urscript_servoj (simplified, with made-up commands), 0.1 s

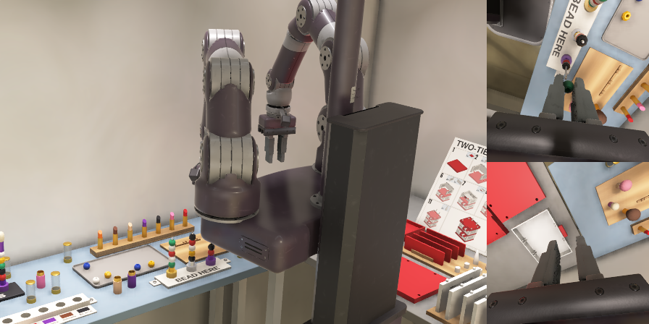R joints 24 10 42 93 0 36 0, 386 -338 240, -1 0 -100, 41 91 0, 26. L joints -40 31 35 88 -1 26 -44, 357 -63 153, 0 1 -100, 100 10 0, 16. Torso joints 813. Base. Camera -882 1168 902, 64 -69 -33, -72 -69 5
right: servoj([0.4262, 0.1667, 0.7289, 1.6249, -0.0008, 0.6261, -0.0024])
right: rq_move(185)
left: servoj([-0.7049, 0.5352, 0.6153, 1.5412, -0.0090, 0.4547, -0.7614])
left: rq_move(212)
set_torso([0.813])
set_base([0.000, 0.000, 0.0000])

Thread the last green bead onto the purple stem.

left: servoj([-0.7139, 0.5375, 0.6152, 1.5391, 0.0028, 0.4532, -0.7632])
left: rq_move(225)
